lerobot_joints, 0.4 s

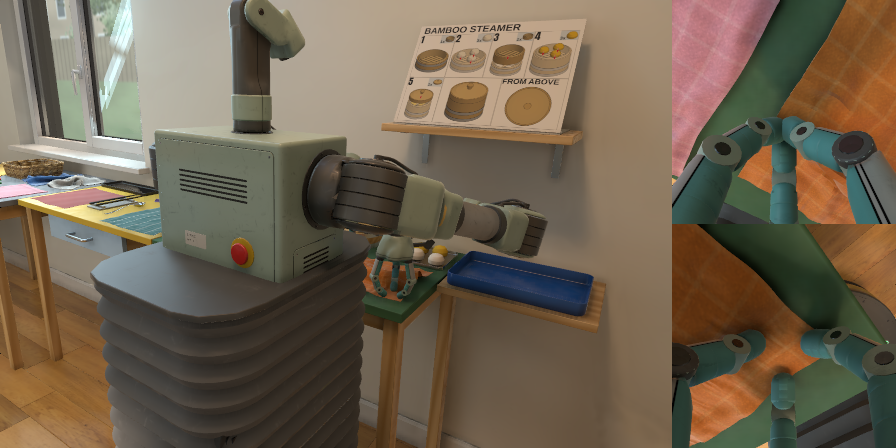R joints 72 29 -83 117 -145 117 27, 412 -93 15, 1 0 -100, -94 -34 -1, 29, tips 0 -23 146, 19 11 147, -20 11 146. L joints 94 25 -105 101 -121 99 16, 485 116 46, 0 10 -99, 87 -48 -5, 0, tips 0 5 147, 3 -4 148, -11 -6 147. Torso joints 289. Base. Camera -543 -534 484, 81 52 -28, 55 -84 3
{"right_j1.pos": 72.1, "right_j2.pos": 29.2, "right_j3.pos": -82.8, "right_j4.pos": 117.1, "right_j5.pos": -144.6, "right_j6.pos": 117.2, "right_j7.pos": 26.8, "right_grip.pos": 20, "right_thumb_x.pos": 0.0, "right_thumb_y.pos": -22.8, "right_thumb_z.pos": 146.1, "right_index_x.pos": 19.2, "right_index_y.pos": 10.6, "right_index_z.pos": 146.5, "right_middle_x.pos": -20.1, "right_middle_y.pos": 11.0, "right_middle_z.pos": 146.5, "left_j1.pos": 93.9, "left_j2.pos": 25.1, "left_j3.pos": -104.9, "left_j4.pos": 100.9, "left_j5.pos": -120.8, "left_j6.pos": 98.6, "left_j7.pos": 16.3, "left_grip.pos": 0, "left_thumb_x.pos": 0.0, "left_thumb_y.pos": 5.1, "left_thumb_z.pos": 147.3, "left_index_x.pos": 3.5, "left_index_y.pos": -3.5, "left_index_z.pos": 148.2, "left_middle_x.pos": -10.6, "left_middle_y.pos": -6.0, "left_middle_z.pos": 147.4, "t1.pos": 288.9, "forward.pos": 0.0, "left.pos": 0.0, "turn_left.pos": 0.0}

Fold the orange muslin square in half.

{"right_j1.pos": 71.1, "right_j2.pos": 29.6, "right_j3.pos": -82.5, "right_j4.pos": 119.2, "right_j5.pos": -145.8, "right_j6.pos": 118.3, "right_j7.pos": 31.0, "right_grip.pos": 24, "right_thumb_x.pos": 0.0, "right_thumb_y.pos": -22.6, "right_thumb_z.pos": 145.6, "right_index_x.pos": 21.2, "right_index_y.pos": 15.7, "right_index_z.pos": 146.5, "right_middle_x.pos": -22.1, "right_middle_y.pos": 14.1, "right_middle_z.pos": 147.4, "left_j1.pos": 93.9, "left_j2.pos": 25.1, "left_j3.pos": -104.9, "left_j4.pos": 100.9, "left_j5.pos": -120.8, "left_j6.pos": 98.7, "left_j7.pos": 16.3, "left_grip.pos": 34, "left_thumb_x.pos": 0.0, "left_thumb_y.pos": -25.9, "left_thumb_z.pos": 123.2, "left_index_x.pos": -34.3, "left_index_y.pos": 20.2, "left_index_z.pos": 108.5, "left_middle_x.pos": 26.8, "left_middle_y.pos": 15.4, "left_middle_z.pos": 112.8, "t1.pos": 288.8, "forward.pos": 0.0, "left.pos": -0.1, "turn_left.pos": 0.0}
